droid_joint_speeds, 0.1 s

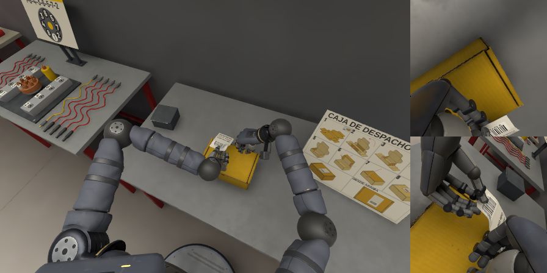R joints 75 16 -63 61 95 -79 -52, 618 -18 938, 0 0 -100, -1 100 0, 5, tips 15 37 124, 21 57 125, 4 57 125, -13 58 122, -28 60 109. L joints 98 23 -108 111 53 -81 -77, 575 85 949, 95 15 -26, 26 0 97, 0, tips 16 -41 124, 22 -50 126, 5 -52 125, -12 -47 122, -28 -49 109. Torso joints 654. Base. Camera 191 -113 1702, 47 31 -83, 44 -89 -8

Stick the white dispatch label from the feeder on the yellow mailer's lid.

[0.01, -0.06, -0.02, -0.04, -0.02, 0.01, 0.02, 0.95, 0.000, 0.000, 0.000, 0.000, 0.000, 0.000, 0.000, 0.000, 0.000, 0.000, 0.000, 0.000, 0.000, 0.000, 0.000, -0.08, -0.30, 0.09, -0.16, 0.16, -0.09, 0.03, 1.00, 0.000, 0.000, 0.000, 0.000, 0.000, 0.000, 0.000, 0.000, 0.000, 0.000, 0.000, 0.000, 0.000, 0.000, 0.000, 0.000, 0.000, 0.000, 0.00]
